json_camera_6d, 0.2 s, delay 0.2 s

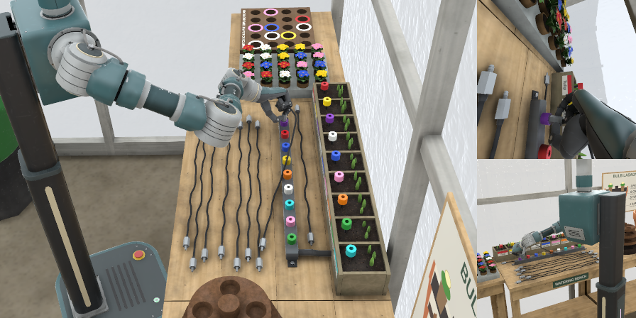R 149 -126 1831, 55 80 24, 64 -59 50, 3, tips 17 34 106, 19 61 108, 7 43 66, -10 41 58, -22 41 52. Base. Camera 1192, -3 -74 -67
{"arm": {"position": [0.149, -0.126, 1.831], "rotation": [-0.540, 0.122, 0.833, 0.638, -0.585, 0.500], "gripper": 0.003, "thumb": [0.017, 0.034, 0.106], "index": [0.019, 0.061, 0.108], "middle": [0.007, 0.043, 0.066], "ring": [-0.010, 0.041, 0.058], "little": [-0.022, 0.041, 0.052]}, "base": [0.000, 0.000, 0.000]}

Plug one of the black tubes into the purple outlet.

{"arm": {"position": [0.147, -0.127, 1.831], "rotation": [-0.542, 0.120, 0.832, 0.637, -0.587, 0.500], "gripper": 0.015, "thumb": [0.018, 0.026, 0.106], "index": [0.017, 0.069, 0.107], "middle": [0.006, 0.044, 0.075], "ring": [-0.010, 0.041, 0.068], "little": [-0.021, 0.040, 0.059]}, "base": [0.000, 0.000, 0.000]}
